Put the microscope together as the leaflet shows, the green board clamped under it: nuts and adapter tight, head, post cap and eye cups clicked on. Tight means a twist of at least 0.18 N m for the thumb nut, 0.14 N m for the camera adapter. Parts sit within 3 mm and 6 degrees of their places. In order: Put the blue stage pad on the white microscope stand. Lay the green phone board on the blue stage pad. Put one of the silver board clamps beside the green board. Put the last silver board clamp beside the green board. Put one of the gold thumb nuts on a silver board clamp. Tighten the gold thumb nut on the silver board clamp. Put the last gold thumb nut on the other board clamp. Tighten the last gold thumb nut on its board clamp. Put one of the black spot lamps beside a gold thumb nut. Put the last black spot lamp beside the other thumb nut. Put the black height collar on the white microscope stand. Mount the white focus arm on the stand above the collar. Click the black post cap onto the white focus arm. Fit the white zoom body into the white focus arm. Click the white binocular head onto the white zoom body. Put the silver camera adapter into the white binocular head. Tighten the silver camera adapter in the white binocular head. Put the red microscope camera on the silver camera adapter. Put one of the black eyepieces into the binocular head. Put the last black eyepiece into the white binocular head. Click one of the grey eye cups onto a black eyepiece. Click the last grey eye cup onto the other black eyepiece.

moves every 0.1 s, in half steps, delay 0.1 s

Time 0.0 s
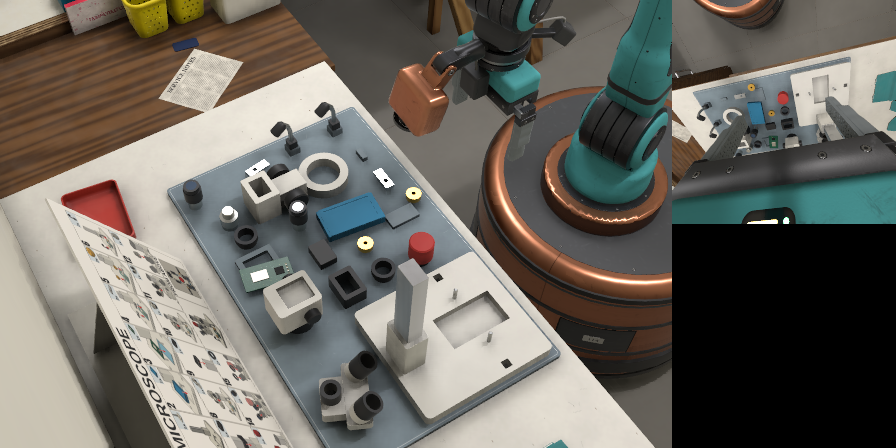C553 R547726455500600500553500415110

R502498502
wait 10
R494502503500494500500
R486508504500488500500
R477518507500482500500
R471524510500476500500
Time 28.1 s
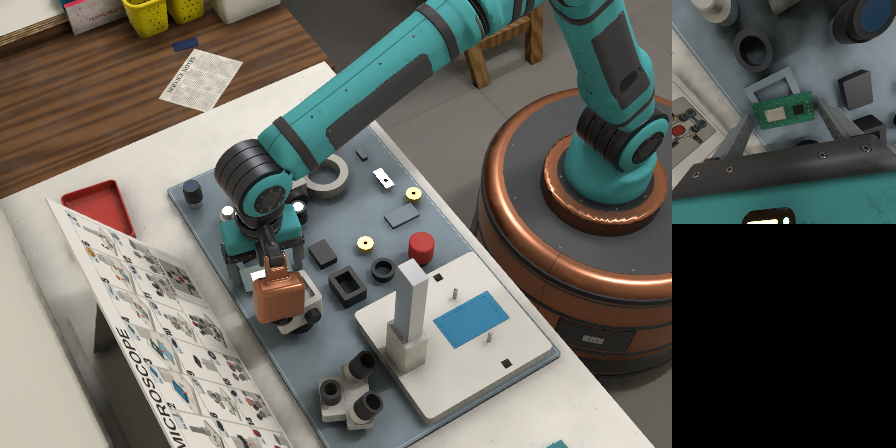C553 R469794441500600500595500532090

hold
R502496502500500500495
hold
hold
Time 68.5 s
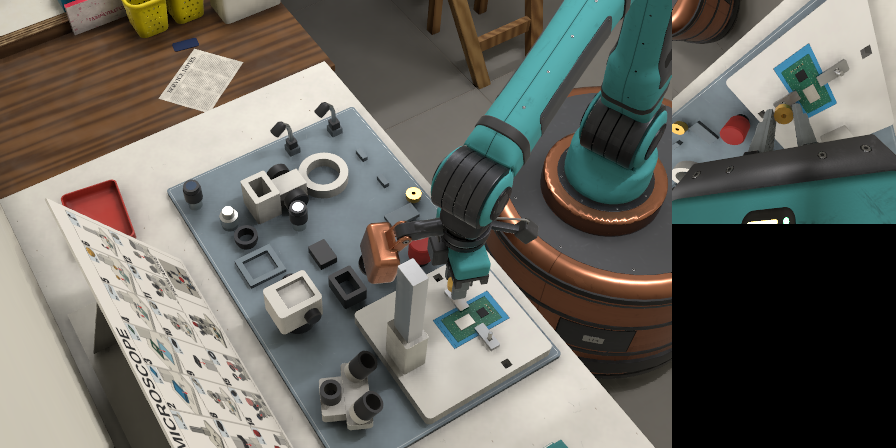C553 R540783429501600500519500402025

R501502504
R501502504
R500502502
hold
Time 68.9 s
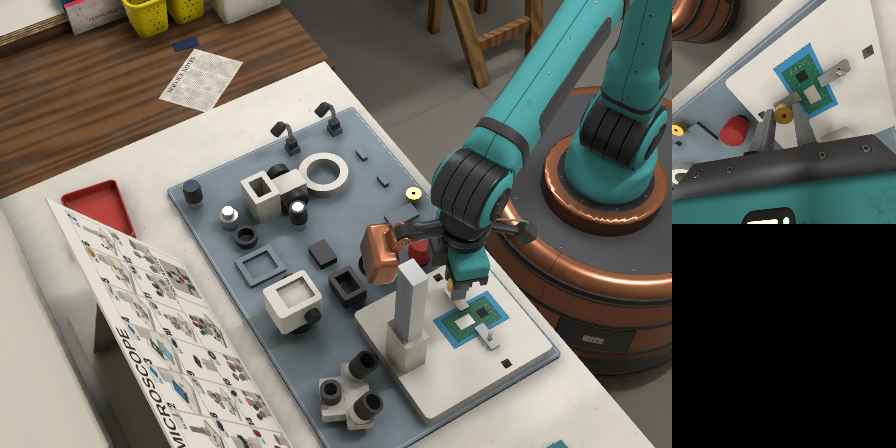C553 R540784429501600500519500402025

R500502502
R500502502
R500504502
hold
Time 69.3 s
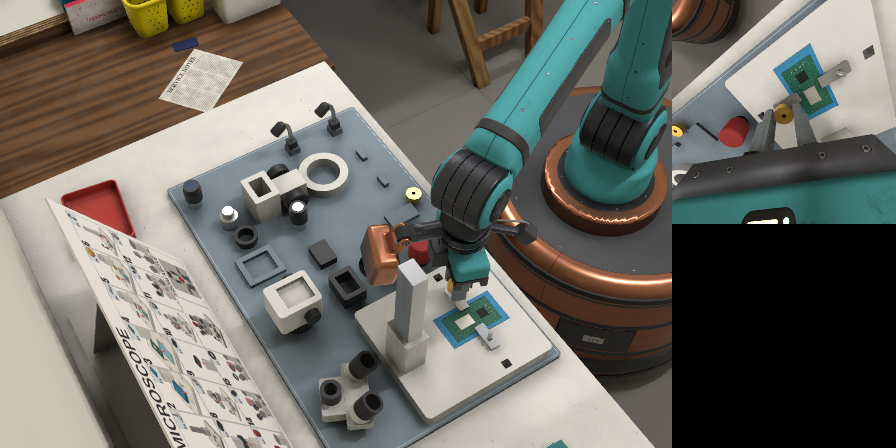C553 R540784429501600500519500402025

hold
hold
R500500502
hold
R500502502
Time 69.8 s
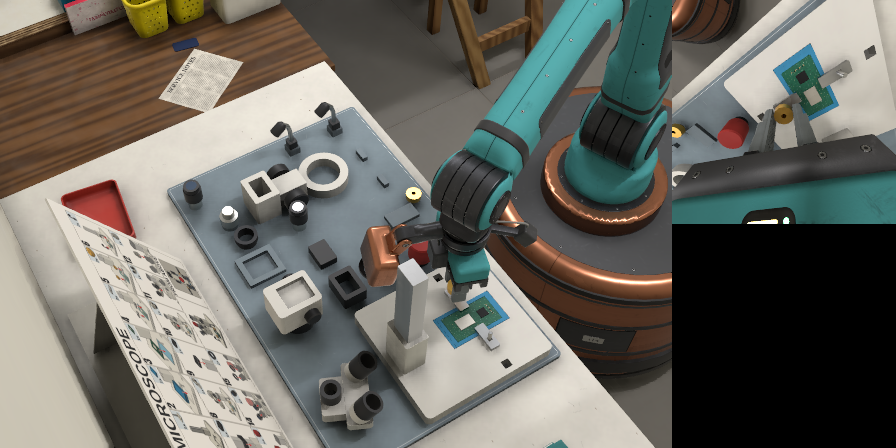C553 R540785429501600500519500402025

hold
R500500502
hold
hold
R502498502
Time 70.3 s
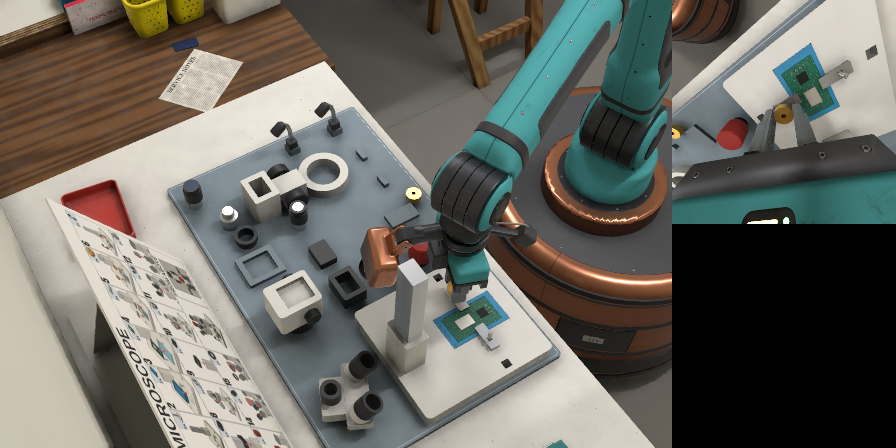C553 R540786429501600500519500402025

R504498503
R504500503
R502502502
hold
hold
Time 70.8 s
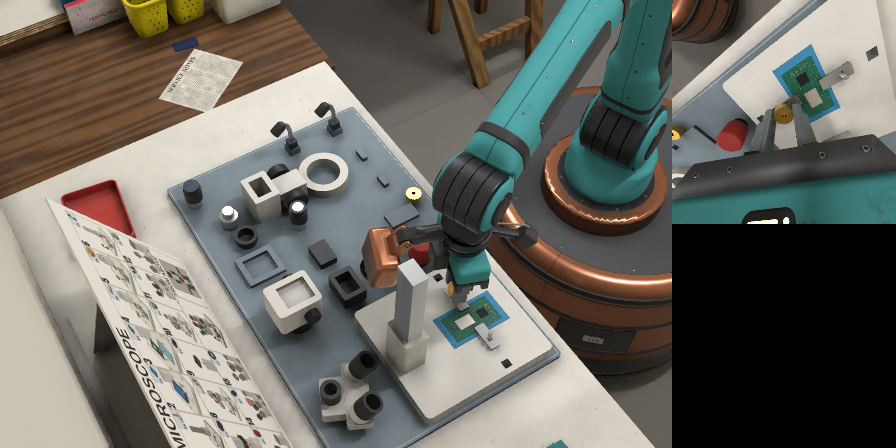C553 R541786429500600500519500402025

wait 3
R500500502
R500502502
R501504504
R501502504
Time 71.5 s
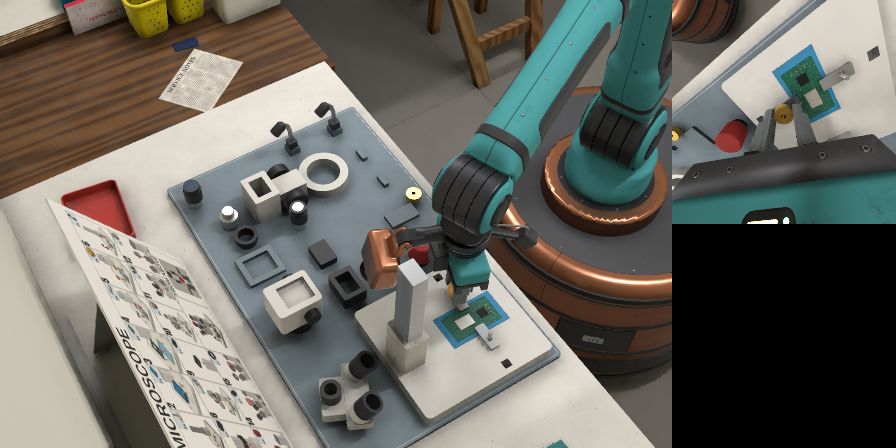C553 R541787429501600500519500402025

R501502504
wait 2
R501502504500522500500
R502502504500546500500
R501502504500574500500
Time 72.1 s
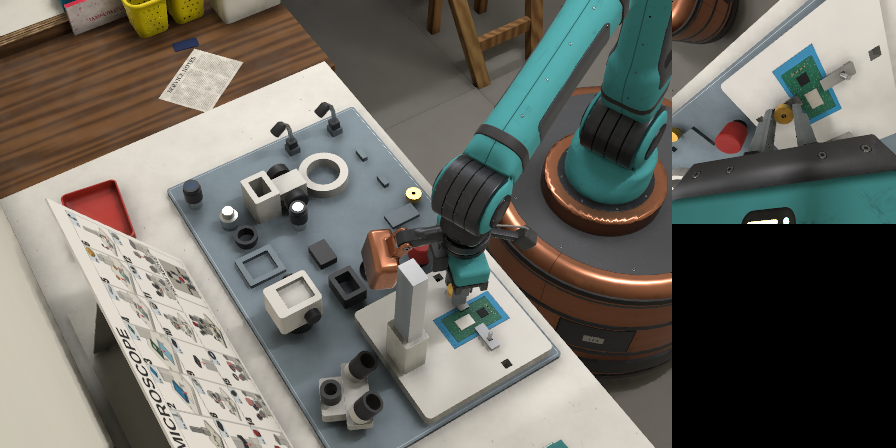C553 R541787429501600500517500401025

R501502504500592500500
R501502504500604500500
R502502504500608500500
R502502504500608500500
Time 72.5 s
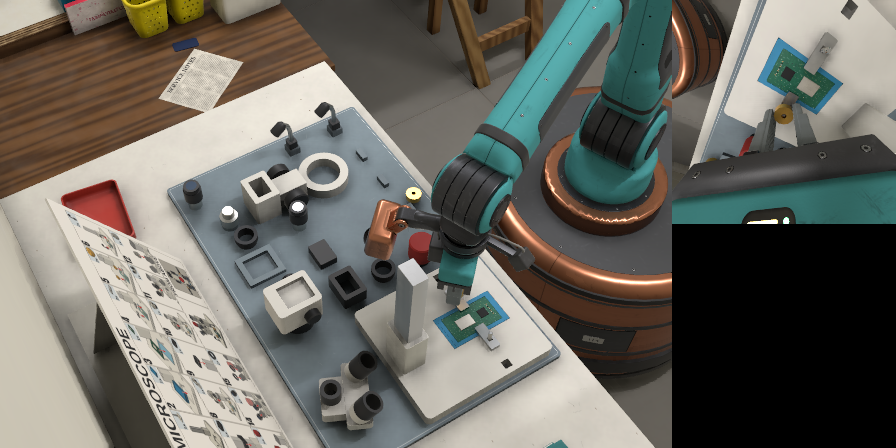C553 R541787429501600500467500406025

R502502504500608500500
R503502506502608500500
R503502506502606500500
R503502506502606500500
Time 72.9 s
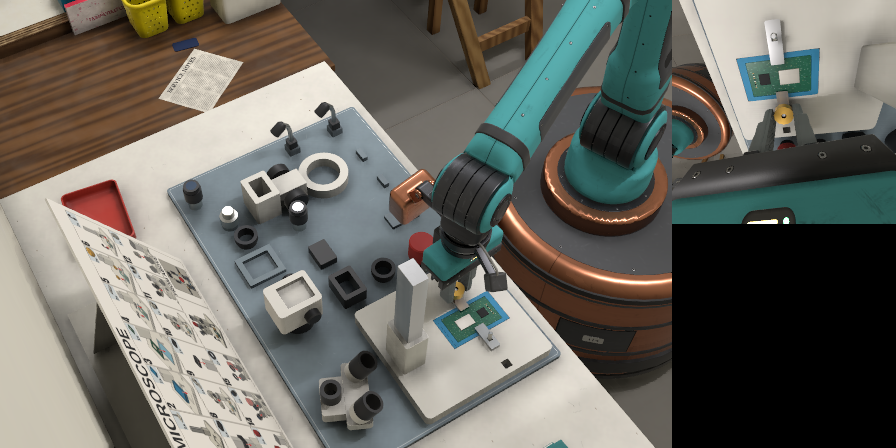C553 R541787429500600499416500445025

R502502504500604500500
R502502504500590498500
R502502504500570498500
R502502504500542498500
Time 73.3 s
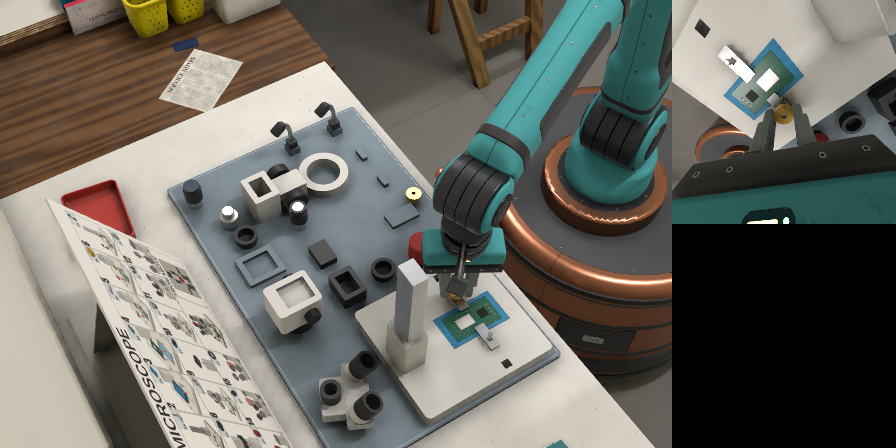C553 R541787428500600499400500504025

hold
hold
hold
R502502504502500500515
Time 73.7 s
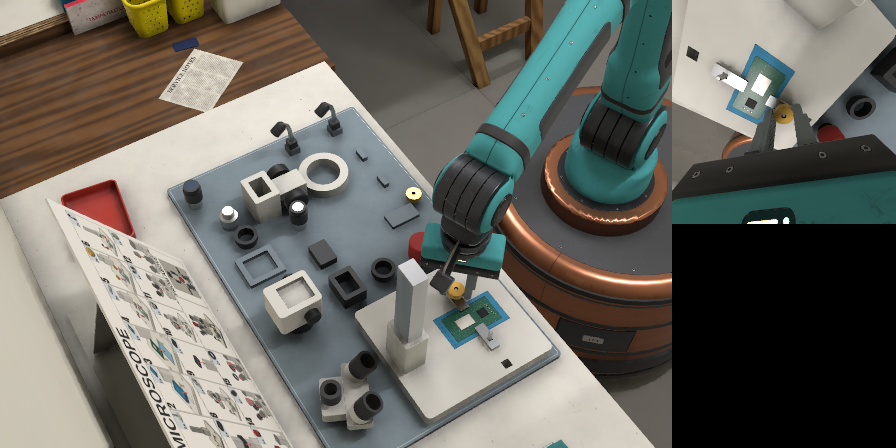C553 R541787428500600499402500522025

R502502504502500500508
hold
hold
hold
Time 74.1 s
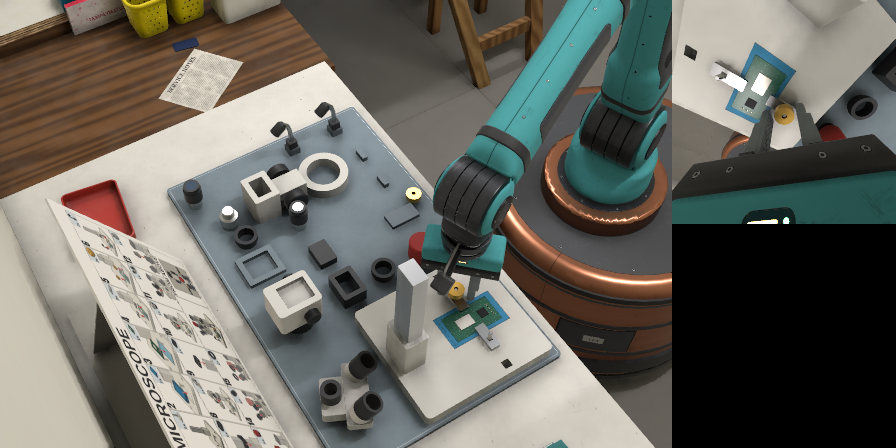C553 R541788429500600500402500522033

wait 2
R500498502498478500500
R500498502498452500500
R500498502500422500500
R500496502500402500500
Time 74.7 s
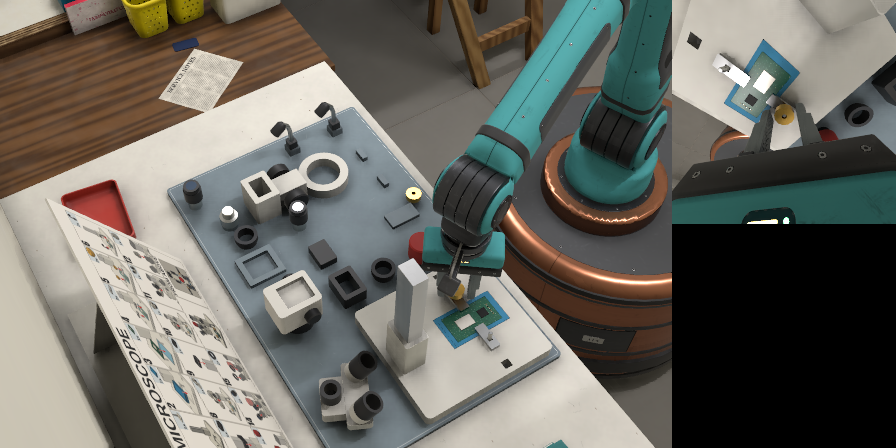C553 R541788429500600500400500505033

R500496502500392500500
R502496504500388500500
R502498504500388500500
R500498502500388500500
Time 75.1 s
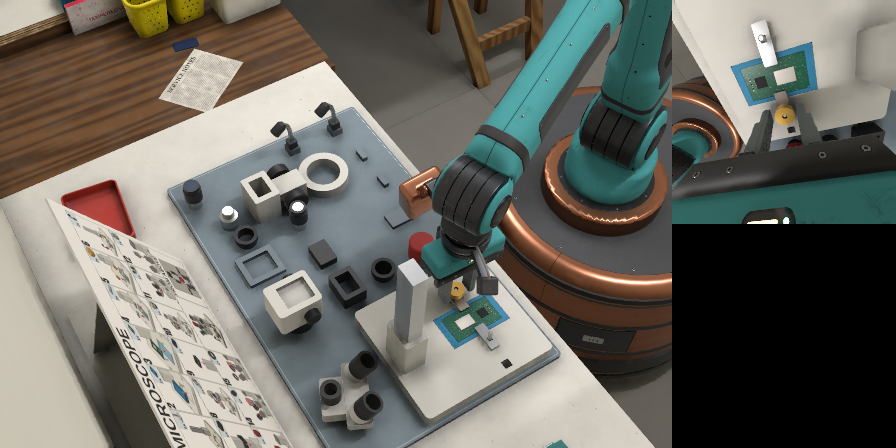C553 R541788429500600500417500444033

R498498502500388500500
R498496502498388500500
R500496502498388500500
R502496502498392500500
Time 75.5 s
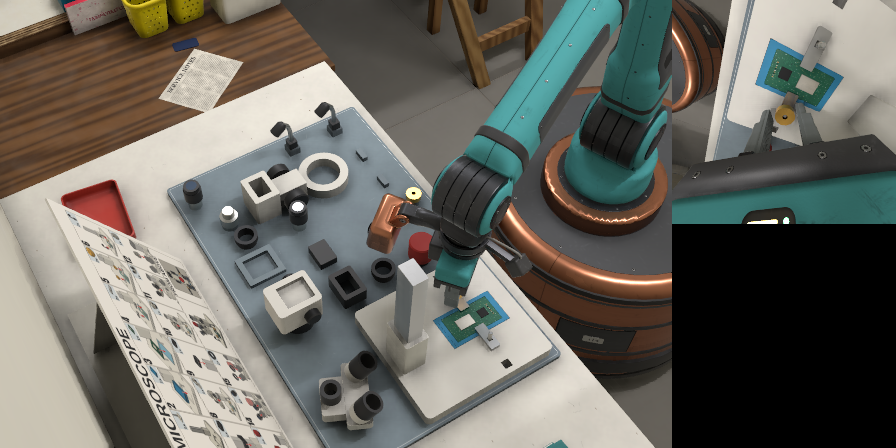C553 R541788429501600500472500404033

R502496502500408500500
R502496502500430500500
R500496502500458500500
hold
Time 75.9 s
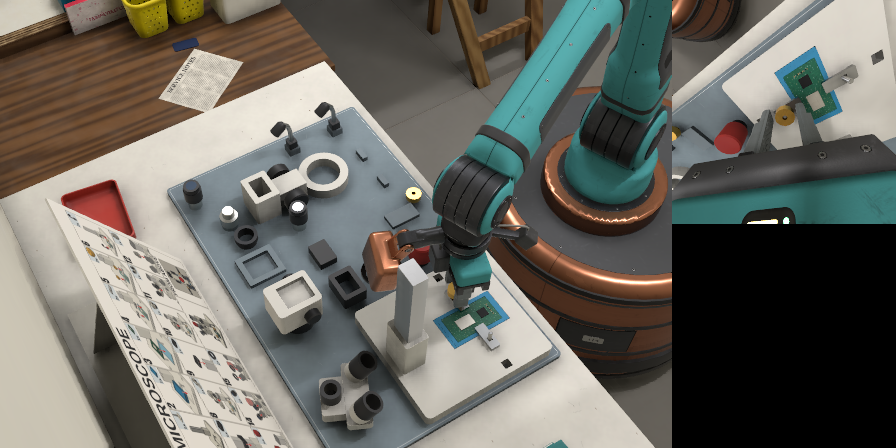C553 R541788429501600501525501403033

R500498502
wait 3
R500496500
hold
hold
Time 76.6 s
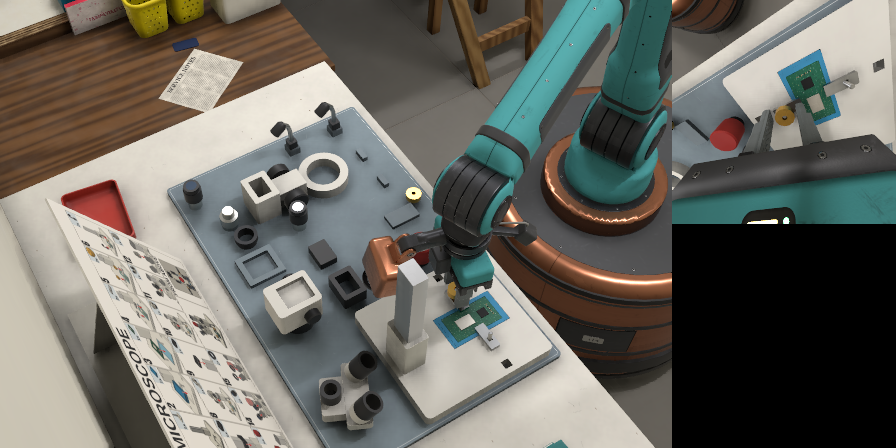C553 R541788429501600501529500404033

R500498502
hold
hold
R500498502498500500467
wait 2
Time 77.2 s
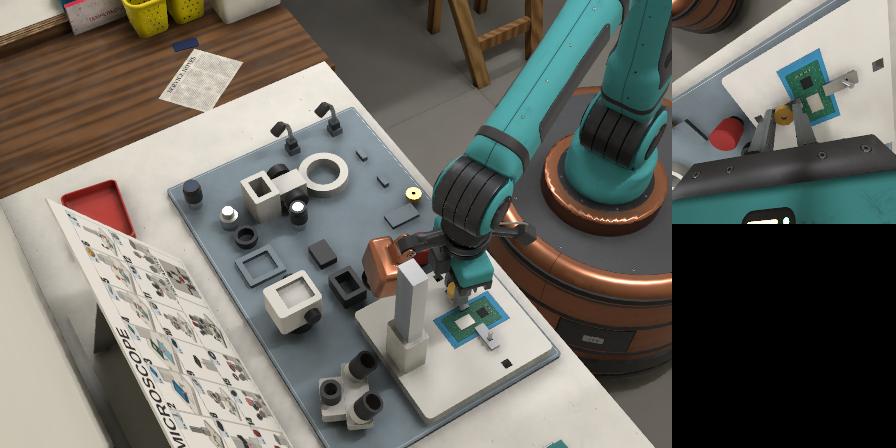C553 R541788429501600500529500404024

R500498502500500500500
R500498502500514500500
R500498502500538500500
R501498504500568500500
R501498504500590500500
